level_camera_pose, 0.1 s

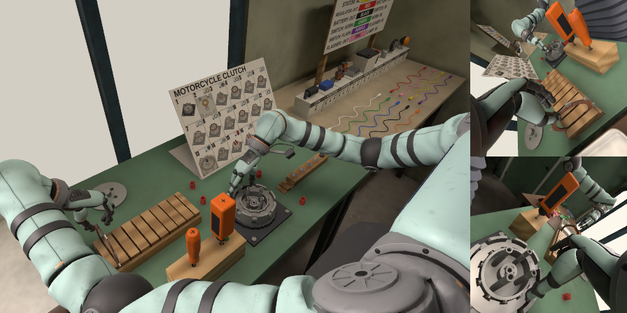R 50 618 584, -12 99 -12, -71 -17 -69, 58, tips 12 -9 104, 13 87 105, 5 36 63. L -268 557 405, 0 100 0, -72 0 -70, 17, tips 13 -25 105, 20 -55 105, 5 -54 105. Base. Camera 709, 4 65 76, 100 -6 0
R513655396488599488429483431058t500500500i500500500m500500500 L433639351500600500428500430017t500500500i500500500m500500500 B500500500

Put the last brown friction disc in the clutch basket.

R512654396488599488429483431059t500499500 Li499500500m500499500
